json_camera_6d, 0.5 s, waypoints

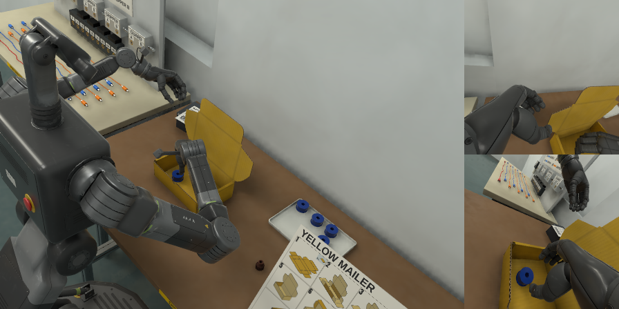R -178 31 1593, -15 62 77, -17 -78 60, 54, tips 15 13 124, 21 82 126, 4 81 125, -12 82 122, -28 84 109. L -195 -201 1637, 44 90 3, -73 38 -56, 36, tips 15 -21 125, 21 -72 125, 4 -72 125, -13 -73 122, -27 -74 109. Base. Camera 1171, 12 -74 -66
{"right": {"position": [-0.178, 0.031, 1.593], "rotation": [-0.974, 0.037, -0.223, -0.166, -0.785, 0.597], "gripper": 0.054, "thumb": [0.015, 0.013, 0.124], "index": [0.021, 0.082, 0.126], "middle": [0.004, 0.081, 0.125], "ring": [-0.012, 0.082, 0.122], "little": [-0.028, 0.084, 0.109]}, "left": {"position": [-0.195, -0.201, 1.637], "rotation": [0.518, -0.221, -0.826, -0.734, 0.380, -0.562], "gripper": 0.036, "thumb": [0.015, -0.021, 0.125], "index": [0.021, -0.072, 0.125], "middle": [0.004, -0.072, 0.125], "ring": [-0.013, -0.073, 0.122], "little": [-0.027, -0.074, 0.109]}, "base": [0.000, 0.000, 0.000]}

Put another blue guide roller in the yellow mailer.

{"right": {"position": [-0.076, 0.066, 1.504], "rotation": [-0.948, -0.294, 0.119, 0.300, -0.711, 0.636], "gripper": 0.054, "thumb": [0.015, 0.013, 0.124], "index": [0.021, 0.082, 0.126], "middle": [0.004, 0.081, 0.125], "ring": [-0.012, 0.082, 0.122], "little": [-0.028, 0.084, 0.109]}, "left": {"position": [-0.195, -0.200, 1.636], "rotation": [0.519, -0.220, -0.826, -0.734, 0.380, -0.563], "gripper": 0.036, "thumb": [0.015, -0.021, 0.124], "index": [0.021, -0.072, 0.125], "middle": [0.004, -0.073, 0.125], "ring": [-0.013, -0.072, 0.122], "little": [-0.027, -0.074, 0.109]}, "base": [0.000, 0.000, 0.000]}
